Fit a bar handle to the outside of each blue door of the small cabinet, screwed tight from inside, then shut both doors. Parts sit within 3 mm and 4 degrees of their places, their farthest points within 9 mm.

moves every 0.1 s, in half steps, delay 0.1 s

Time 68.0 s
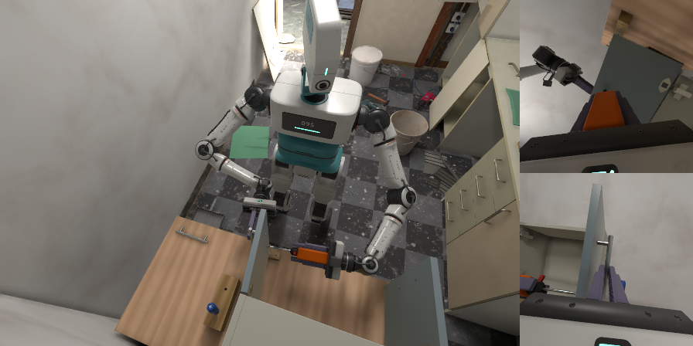C556 R477730338483473405402500518011e426728440 L512746331402499522481550416042e621735377

R502496501
R502496504504500498500 L499498502
R502496504506500499500
R503498502
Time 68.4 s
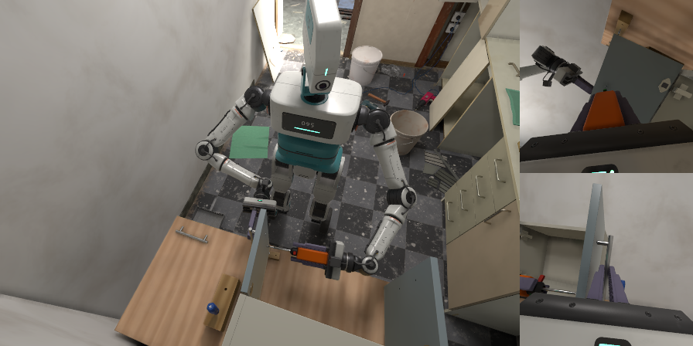C556 R477730338483475405402500518011e426727440 L512746330402499522481550416042e621735377

hold
R502500501498500499500
R501500498497500500500
R501500496494500501500
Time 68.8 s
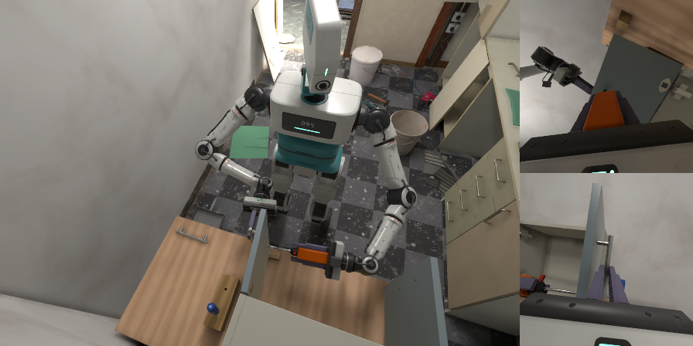C556 R477730338483475405402500518011e426728440 L512746330402499522481550416042e621735377

R499498494494500501500
hold
R500496497
R501496498500500500500
